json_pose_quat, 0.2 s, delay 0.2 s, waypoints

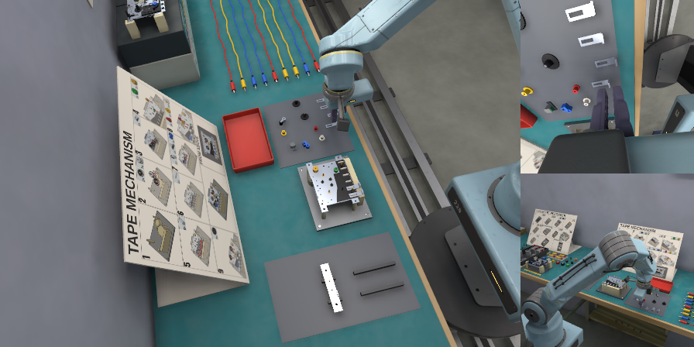R 411 -296 36, 0 0 -100, -100 -4 0, 8. Camera 622 276 791, 0 -52 -85, -97 19 -12
{"arm": {"position": [0.411, -0.296, 0.036], "rotation": [0.000, 0.722, -0.692, -0.002], "gripper": 0.008}}

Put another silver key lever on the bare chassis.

{"arm": {"position": [0.411, -0.298, 0.031], "rotation": [0.001, 0.722, -0.692, -0.001], "gripper": 0.009}}
